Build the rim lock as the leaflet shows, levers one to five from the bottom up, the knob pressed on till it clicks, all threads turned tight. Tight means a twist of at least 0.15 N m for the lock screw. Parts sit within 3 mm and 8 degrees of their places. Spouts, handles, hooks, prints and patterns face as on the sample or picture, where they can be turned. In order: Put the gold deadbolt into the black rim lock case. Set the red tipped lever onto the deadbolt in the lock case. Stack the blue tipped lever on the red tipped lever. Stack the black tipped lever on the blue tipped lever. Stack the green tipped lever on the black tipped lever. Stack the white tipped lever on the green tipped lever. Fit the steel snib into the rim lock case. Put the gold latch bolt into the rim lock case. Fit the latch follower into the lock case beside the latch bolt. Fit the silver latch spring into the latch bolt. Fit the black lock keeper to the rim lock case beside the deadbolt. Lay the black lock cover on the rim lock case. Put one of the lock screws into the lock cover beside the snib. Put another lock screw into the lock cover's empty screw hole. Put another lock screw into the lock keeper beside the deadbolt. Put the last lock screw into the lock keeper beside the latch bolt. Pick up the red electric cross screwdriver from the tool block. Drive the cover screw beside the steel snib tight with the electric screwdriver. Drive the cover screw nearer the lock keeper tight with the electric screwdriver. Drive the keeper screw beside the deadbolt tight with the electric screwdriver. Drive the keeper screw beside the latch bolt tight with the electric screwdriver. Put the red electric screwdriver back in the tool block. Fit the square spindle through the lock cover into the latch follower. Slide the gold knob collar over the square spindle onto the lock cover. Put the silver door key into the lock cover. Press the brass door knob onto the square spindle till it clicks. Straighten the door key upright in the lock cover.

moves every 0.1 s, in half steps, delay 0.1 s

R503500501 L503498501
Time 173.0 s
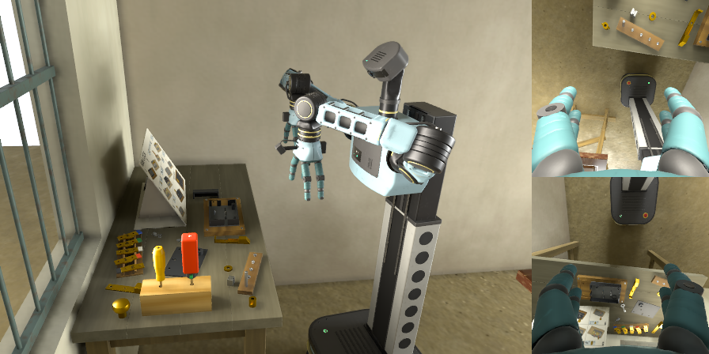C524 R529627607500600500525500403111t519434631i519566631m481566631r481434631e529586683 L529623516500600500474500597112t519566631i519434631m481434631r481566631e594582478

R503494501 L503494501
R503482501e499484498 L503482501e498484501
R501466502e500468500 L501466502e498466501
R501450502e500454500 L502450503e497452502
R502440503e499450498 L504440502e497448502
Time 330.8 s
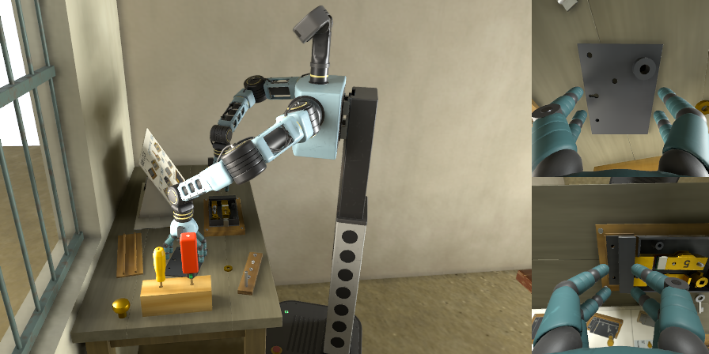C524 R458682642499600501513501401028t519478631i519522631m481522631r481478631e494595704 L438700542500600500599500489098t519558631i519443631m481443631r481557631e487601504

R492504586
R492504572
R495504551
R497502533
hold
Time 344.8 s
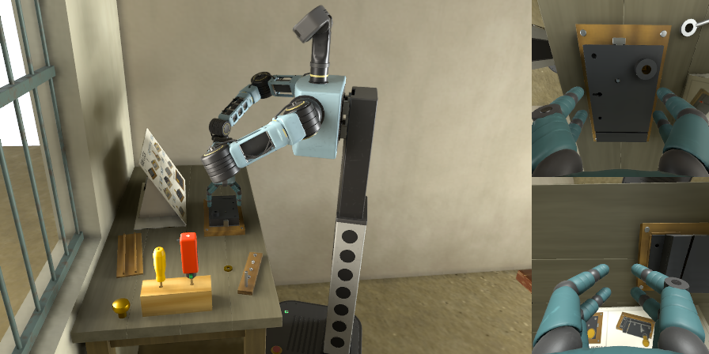C524 R456683660499600501513501401028t519478631i519522631m481522631r481478631e500595713 L463683611500600501401500487095t519556631i519444631m481444631r481556631e469615535

hold
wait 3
Lt500501500r500501500
Lt500504501i500497501m500497501r500503501
Lt500507501i500493501m500493501r500507501
Lt500509500i500491500m500491500r500509500
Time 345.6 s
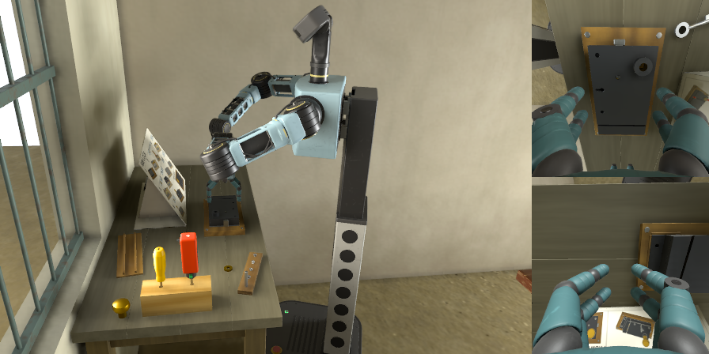C524 R456683660499600501513501401028t519478631i519522631m481522631r481478631e500595713 L463681611500600501401500487099t519558631i519443631m481443631r481557631e469615535

Lt500507500i500493500m500493500r500508500
Lm500496499r500504499
Li500498500
hold
hold
L503500491t500488500i500512500m500512500r500488500
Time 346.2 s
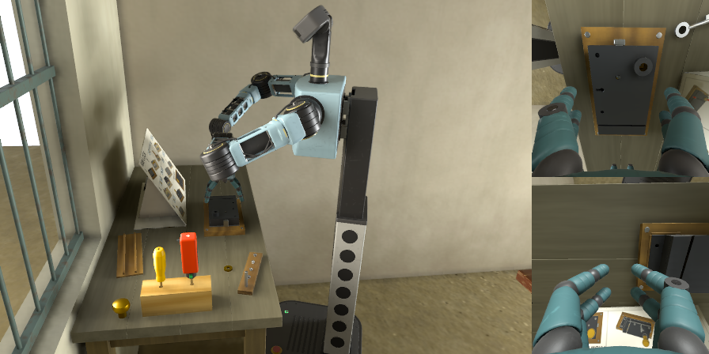C524 R456683660499600501513501401028t519478631i519522631m481522631r481478631e500595713 L463681611500600501401500487112t519566631i519434631m481434631r481565631e469615535

L504500481500498500500m500513500r500487500
L507500460499492498500t500490499i500510499m500512500r500488500
L507500438499488498500t500490499i500510499m500511500r500489500
L511502414497482499500t500489498i500511499m500512496r500488496
L513504396497478499500t500488492i500512495m500512492r500488492
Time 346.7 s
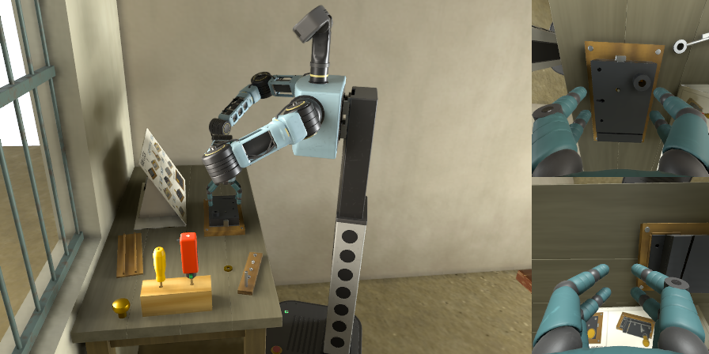C524 R456683660499600501513501401028t519478631i519522631m481522631r481478631e500595713 L464681601500600500402501481080t519547631i519451631m481453631r481547631e472613526

L516506382497476499500t500485485i500513488m500515485r500485485
L516504378496476498500t500485484i500517483m500515484r500485484
L516504375494474499500t500488487i500514485m500512487r500488487
L517504376494474499500t500491492i500510489m500509491r500491491
L523506378494474499500t500492496i500508493m500508495r500492495
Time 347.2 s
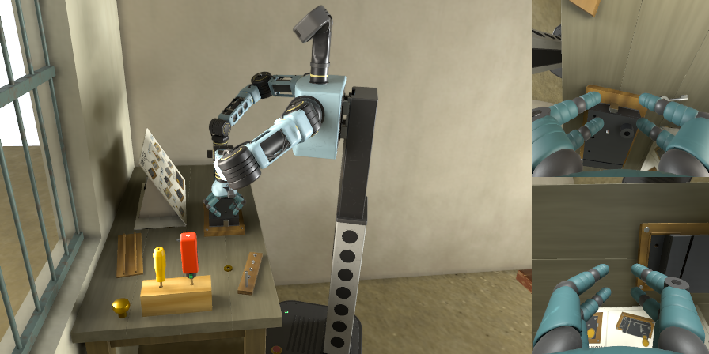C524 R456683659499600501513501401028t519478631i519522631m481522631r481478631e500595713 L468682574501600498408500462037t519526611i519472613m481473612r481527612e488606504

L530504378496474498500t500490498i500507496m500508497r500492497
L540504381496474498500t500494499i500509498m500509498r500491498
L549504385496474498500t500495500i500506499m500506499r500494499
L557504389496474498500t500496500i500505500m500505500r500495500
L561504391496474498500t500499500i500501500m500501500r500499500
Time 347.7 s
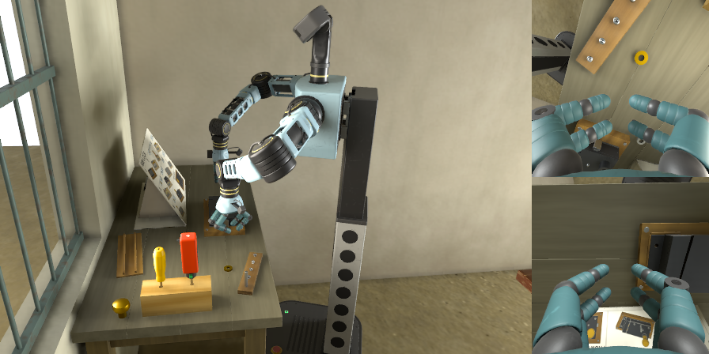C524 R456683659499600501513501401028t519478631i519522631m481522631r481478631e499595713 L476684547503600497417500444017t519516609i519482609m481483609r481516609e510592491

L562504393496474498500t500497498i500506497m500505497r500495497e598438482
L561504391496476498500t500499500i500503500m500502500r500498500e593440492
L560504394496476498500t500496498i500505497m500505497r500495497
L559506400496476498500t500493496i500509494m500510494r500490494
L547520419496476498500t500501501i500500501m500499501r500501501
